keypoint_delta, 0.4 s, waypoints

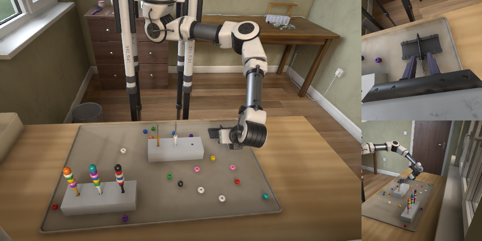R 202 558 593, -8 71 70, 99 0 12, 28. Base. Camera 1366, 3 63 77, 100 -5 0

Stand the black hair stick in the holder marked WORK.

R500502502528500504472500497 B500500500
